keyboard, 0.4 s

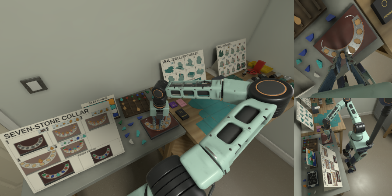R 63 641 446, 0 100 1, 100 0 2, 17. Base. Head -29 43. Camera 1556, 0 68 73, 100 0 0

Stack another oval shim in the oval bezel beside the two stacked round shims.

> d1 f4 w2 x1
